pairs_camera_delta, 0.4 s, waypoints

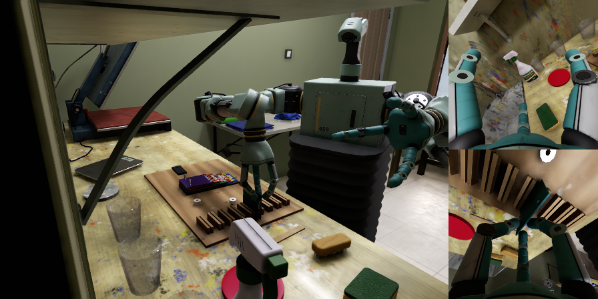R 96 121 780, 10 98 18, 86 -17 48, 16, tips 0 -16 147, 14 8 147, -14 8 147. L 281 -16 535, -88 23 -41, -45 -13 88, 142, tips 0 82 147, 71 -41 147, -71 -41 147. Base. Camera 445, -1 -95 -32

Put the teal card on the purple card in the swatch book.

R: position x=+0 y=+1 z=+0 grip=-13 thumb thumb_x=+0 thumb_y=+7 thumb_z=+0 index index_x=-6 index_y=-4 index_z=+0 middle middle_x=+7 middle_y=-3 middle_z=+0 | L: position x=+0 y=+0 z=+0 rotation rx=-0.1 ry=+0.0 rz=+0.0 | base forward=+0 left=+0 turn_left=+0.0
